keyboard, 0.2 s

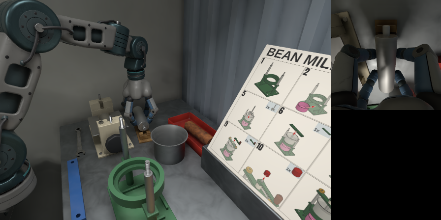R -104 376 638, 0 100 0, 88 0 -47, 55, tips 0 -36 157, 38 0 157, 0 38 157, -35 0 157. Base. Camera 431, -1 48 88, 100 2 0

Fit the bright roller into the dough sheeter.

> a2 r29 s1 x15
